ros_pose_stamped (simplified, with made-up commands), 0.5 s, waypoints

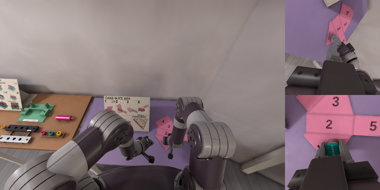R 369 -206 26, 42 -2 -91, -6 -100 -1, 37. L 310 -72 145, 42 -54 -73, 36 -64 68, 0. Base. Camera 22 -5 881, 68 -3 -73, -5 -100 0
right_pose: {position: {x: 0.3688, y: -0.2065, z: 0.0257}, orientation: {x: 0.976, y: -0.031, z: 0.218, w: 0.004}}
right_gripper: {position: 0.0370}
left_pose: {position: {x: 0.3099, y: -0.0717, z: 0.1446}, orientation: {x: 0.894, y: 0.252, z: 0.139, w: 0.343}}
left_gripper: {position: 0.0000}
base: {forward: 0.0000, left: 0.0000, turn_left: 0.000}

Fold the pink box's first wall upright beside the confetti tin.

right_pose: {position: {x: 0.3680, y: -0.2063, z: 0.0215}, orientation: {x: 0.976, y: -0.031, z: 0.218, w: 0.004}}
right_gripper: {position: 0.0590}
left_pose: {position: {x: 0.3097, y: -0.0717, z: 0.1446}, orientation: {x: 0.894, y: 0.252, z: 0.139, w: 0.343}}
left_gripper: {position: 0.0004}
base: {forward: 0.0001, left: 0.0001, turn_left: 0.000}
